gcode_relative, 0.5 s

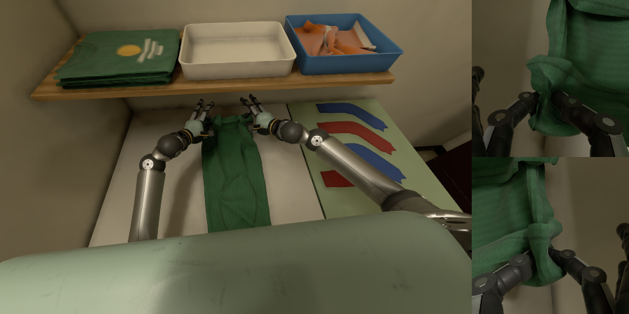R 628 -112 934, 75 53 -39, 49 -4 87, 0, tips 0 -18 142, 23 78 145, 0 -1 145, -23 86 142. L 621 49 930, 76 -51 -40, -48 -3 -88, 0, tips 0 9 143, 23 -78 145, 0 -8 147, -23 -89 140. Base. Head -6 59. Camera 122 -9 1456, 51 -6 -86, -11 -99 0

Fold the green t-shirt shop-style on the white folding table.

T1 G91 G1 X37.3 Y0.5 Z-0.9 A0.0 B0.0 C0.0 S0.0
T2 G91 G1 X37.1 Y0.1 Z-0.4
M100 (base) -35.5 0.0 0.0
